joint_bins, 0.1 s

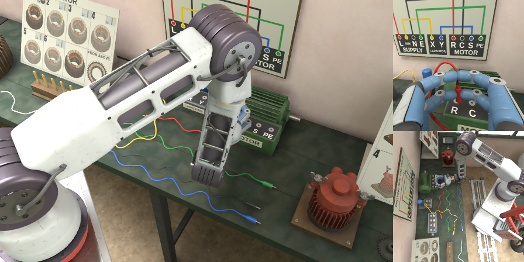R joints -7 72 119 140 95 -99, 752 232 150, 68 73 -5, 73 -68 4, 0, tips 18 -7 131, 18 4 131, -18 10 129, -18 -11 129. Torso joints 545. Base. Camera 344 -444 965, 25 60 -76, 91 -41 -2

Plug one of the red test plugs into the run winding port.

124 131 123 135 130 133 0 128 128 128 128 128 128 128 128 128 128 128 128 128 128 128 128
